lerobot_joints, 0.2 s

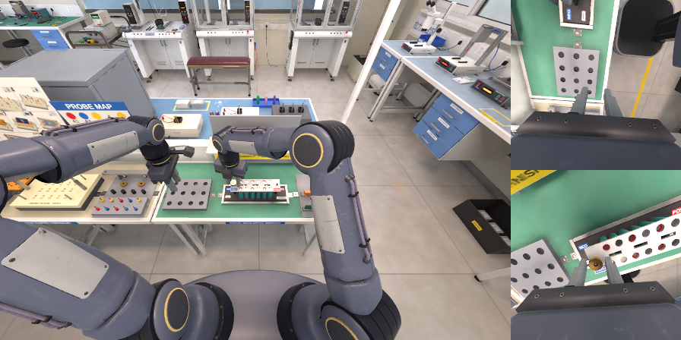R joints -32 57 5 74 -23 64 -115, 486 88 97, 0 0 -100, -28 -96 0, 34. L joints 12 14 13 104 -25 65 102, 418 273 186, 0 0 -100, -100 0 0, 30. Torso joints 537. Base. Head 0 50. Camera 50 1 696, 64 0 -77, 0 -100 0
{"right_j1.pos": -32.2, "right_j2.pos": 57.3, "right_j3.pos": 5.2, "right_j4.pos": 73.5, "right_j5.pos": -23.1, "right_j6.pos": 63.5, "right_j7.pos": -115.3, "right_grip.pos": 31, "left_j1.pos": 11.9, "left_j2.pos": 13.6, "left_j3.pos": 12.6, "left_j4.pos": 103.8, "left_j5.pos": -25.4, "left_j6.pos": 65.2, "left_j7.pos": 101.5, "left_grip.pos": 27, "t1.pos": 537.0, "forward.pos": 0.0, "left.pos": 0.0, "turn_left.pos": 0.0, "pan.pos": 0.0, "tilt.pos": 49.9}

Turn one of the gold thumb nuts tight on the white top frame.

{"right_j1.pos": -28.5, "right_j2.pos": 57.9, "right_j3.pos": 11.8, "right_j4.pos": 73.6, "right_j5.pos": -29.2, "right_j6.pos": 65.0, "right_j7.pos": -140.2, "right_grip.pos": 0, "left_j1.pos": 11.9, "left_j2.pos": 13.6, "left_j3.pos": 12.6, "left_j4.pos": 103.8, "left_j5.pos": -25.4, "left_j6.pos": 65.2, "left_j7.pos": 101.5, "left_grip.pos": 27, "t1.pos": 537.0, "forward.pos": 0.1, "left.pos": -0.2, "turn_left.pos": 0.0, "pan.pos": -0.1, "tilt.pos": 49.9}
